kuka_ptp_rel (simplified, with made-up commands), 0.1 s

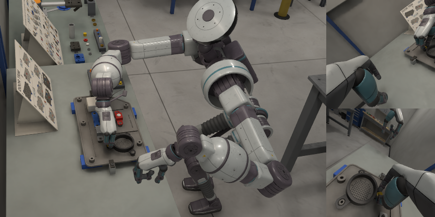R joints 117 2 -76 85 88 -66 -12, 648 346 74, -1 0 -100, -4 100 0, 2, tips 21 41 153, 26 73 155, 8 55 79. L joints -6 72 74 110 86 -85 2, 518 665 194, 1 -1 -100, -100 2 -1, 29, tips 22 -24 153, 22 -93 155, 9 -54 92. Torso joints 281. Base. Camera 717 1616 1348, -17 -75 -64, -98 14 10

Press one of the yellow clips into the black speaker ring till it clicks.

R: PTP_REL {A1 0.56, A2 0.08, A3 -0.23, A4 0.01, A5 0.52, A6 0.17, A7 0.08}
R: GRIP(2.8)
R: SET_thumb({thumb_x 0.3, thumb_y -1.8, thumb_z 0.3})
R: SET_index({index_x -0.1, index_y 2.1, index_z 0.4})
L: PTP_REL {A1 0.03, A2 0.01, A3 0.07, A4 0.00, A5 0.03, A6 -0.07, A7 0.01}
